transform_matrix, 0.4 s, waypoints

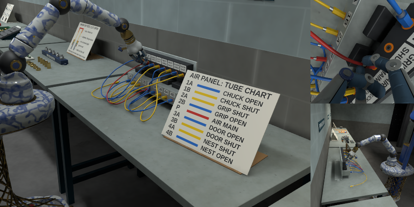R 731 -24 192, 52 -1 -86, 86 0 52, 17, tips 0 28 101, 12 2 143, -11 1 142. Base. Camera -236 -1452 609, 56 75 -36, 81 -59 2
matrix: 0.007 0.856 0.517 0.731 1.000 -0.003 -0.010 -0.024 -0.007 0.517 -0.856 0.192; gripper: 0.017; thumb: 0.000 0.028 0.101; index: 0.012 0.002 0.143; middle: -0.011 0.001 0.142
base: 0.000 0.000 0.000

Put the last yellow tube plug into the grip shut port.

matrix: 0.007 0.856 0.517 0.732 1.000 -0.002 -0.010 -0.024 -0.007 0.517 -0.856 0.191; gripper: 0.031; thumb: 0.000 0.029 0.103; index: 0.019 0.009 0.146; middle: -0.018 0.009 0.145
